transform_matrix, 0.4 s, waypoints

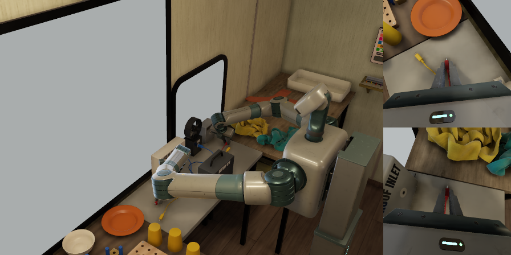R 651 -415 19, 5 -54 -84, -100 -8 0, 13. L 651 216 19, 16 48 -86, 95 -32 0, 13. Base. Camera -282 1315 1336, 48 -70 -53, -81 -58 3
right matrix: 0.070 -0.996 0.046 0.651 -0.838 -0.084 -0.539 -0.415 0.541 -0.001 -0.841 0.019; gripper: 0.013
left matrix: 0.278 0.947 0.159 0.651 0.818 -0.321 0.478 0.216 0.504 -0.003 -0.864 0.019; gripper: 0.013
base: 0.000 0.000 0.000

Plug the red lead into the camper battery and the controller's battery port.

right matrix: 0.224 -0.963 0.150 0.641 -0.808 -0.270 -0.524 -0.383 0.545 -0.004 -0.838 0.057; gripper: 0.000
left matrix: 0.385 0.896 0.223 0.620 0.779 -0.445 0.442 0.203 0.495 0.003 -0.869 0.060; gripper: 0.000
